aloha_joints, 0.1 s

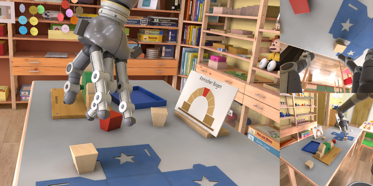R joints -5 34 -24 91 -27 86 18, 551 -172 853, -31 -19 -93, 53 -85 0, 74, tips 0 -49 176, 30 122 159, 0 48 178, -30 125 157. Torso joints 597. Base. Camera 596 -748 1041, 12 95 -28, 99 -11 7
[-0.095, 0.590, -0.415, 1.588, -0.480, 1.495, 0.315, 0.48, 0.000, -0.049, 0.176, 0.030, 0.122, 0.159, 0.000, 0.048, 0.178, -0.030, 0.125, 0.157, 0.597, 0.000, 0.000, 0.000]

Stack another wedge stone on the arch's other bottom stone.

[-0.007, 0.655, -0.433, 1.523, -0.405, 1.489, 0.342, 0.49, 0.000, -0.050, 0.176, 0.030, 0.126, 0.156, 0.000, 0.048, 0.178, -0.030, 0.124, 0.157, 0.597, 0.000, 0.000, 0.000]
